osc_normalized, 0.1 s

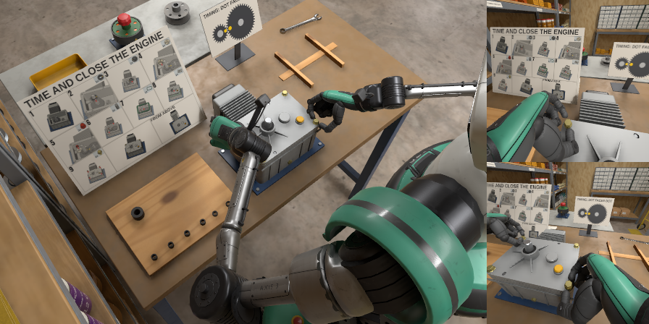R 389 -93 1003, 5 57 -82, 100 -10 -1, 12, tips 18 28 106, 17 66 108, 6 44 74, -10 40 66, -22 39 59. L 517 86 1005, 27 -51 -82, -88 -47 0, 12, tips 17 -28 106, 17 -66 108, 6 -43 74, -10 -40 66, -22 -39 59. Base. Camera 5 471 1926, 39 -32 -87, -63 -78 0

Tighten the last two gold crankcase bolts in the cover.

[-0.002, -0.002, 0.003, -0.005, -0.001, 0.184, 0.76, 0.000, 0.000, 0.000, 0.000, 0.000, 0.000, 0.000, 0.000, 0.000, 0.000, 0.000, 0.000, 0.000, 0.000, 0.000, -0.001, 0.003, 0.000, -0.003, -0.002, 0.200, 0.77, 0.000, 0.000, 0.000, 0.000, 0.000, 0.000, 0.000, 0.000, 0.000, 0.000, 0.000, 0.000, 0.000, 0.000, 0.000, 0.000, 0.000, 0.000]
